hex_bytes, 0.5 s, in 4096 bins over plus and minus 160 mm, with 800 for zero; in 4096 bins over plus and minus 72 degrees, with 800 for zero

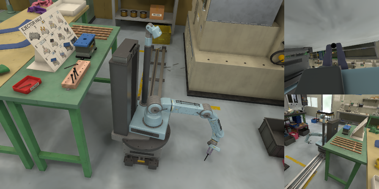R 641 1530 1103, -43 71 -56, 79 0 -61, 12. Base. Camera 1597, 3 63 78, 100 -4 0

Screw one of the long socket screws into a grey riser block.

62E7615C580187B921FFF800800800
